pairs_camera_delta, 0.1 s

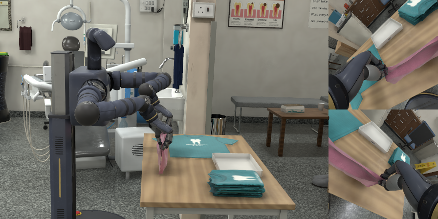R -6 167 1917, -7 98 21, 100 6 8, 0, tips 17 41 125, 22 52 126, 7 49 126, -12 47 121, -28 49 109. L -3 107 2126, -8 97 21, -100 -8 3, 0, tips 16 -41 125, 22 -52 126, 3 -46 124, -13 -47 122, -27 -49 109. Base. Camera 705, 3 -98 -21

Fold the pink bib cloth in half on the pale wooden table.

R: position x=+9 y=+12 z=+2 rotation rx=-0.3 ry=-0.4 rz=+2.0 grip=+1 thumb thumb_x=+3 thumb_y=+37 thumb_z=-20 index index_x=-3 index_y=-22 index_z=-10 middle middle_x=-3 middle_y=-11 middle_z=-6 ring ring_x=+0 ring_y=+0 ring_z=+0 little little_x=+0 little_y=+0 little_z=+0 | L: position x=+11 y=+12 z=+3 rotation rx=-0.3 ry=-0.4 rz=+2.0 thumb thumb_x=+4 thumb_y=-38 thumb_z=-21 index index_x=-3 index_y=+23 index_z=-11 middle middle_x=+2 middle_y=+7 middle_z=-4 little little_x=+0 little_y=+0 little_z=+0
